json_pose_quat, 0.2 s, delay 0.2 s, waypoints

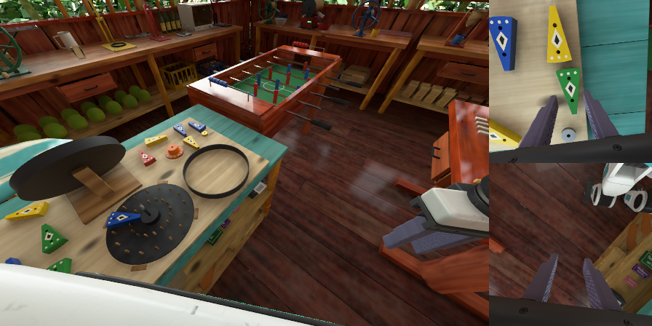R 299 -300 191, 0 0 -100, 0 100 0, 46. L 61 792 87, 1 -1 -100, -89 46 -1, 45. Base. Head 9 49. Camera 147 13 556, 65 11 -75, 16 -99 0
{"right": {"position": [0.299, -0.300, 0.191], "rotation": [0.000, 0.000, -1.000, 0.000], "gripper": 0.046}, "left": {"position": [0.061, 0.792, 0.087], "rotation": [0.000, -0.520, 0.854, -0.004], "gripper": 0.045}, "base": [0.000, 0.000, 0.000], "head": [0.164, 0.847]}

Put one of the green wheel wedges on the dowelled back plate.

{"right": {"position": [0.298, -0.301, 0.190]}, "left": {"position": [0.062, 0.791, 0.078], "rotation": [0.000, -0.519, 0.855, -0.001]}}
